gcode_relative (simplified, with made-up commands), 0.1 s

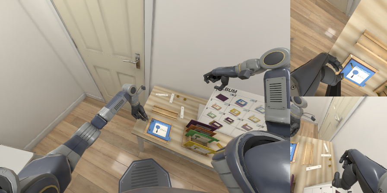R 442 -417 301, 0 0 -100, 91 42 0, 19, tips 17 23 106, 17 70 107, 6 44 74, -10 40 66, -21 39 60. L 410 -54 69, -67 -55 -49, -34 -36 87, 11, tips 15 -35 124, 24 -60 125, 6 -61 126, -10 -41 60, -22 -40 53. Base. Camera 110 -11 675, 63 -8 -77, -13 -99 0

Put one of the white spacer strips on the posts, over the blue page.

T1 G91 G1 X0.0 Y0.0 Z0.0 A0.0 B0.0 C0.0 S18.8
T2 G91 G1 X0.6 Y0.8 Z2.1 A0.0 B0.0 C0.0 S11.4
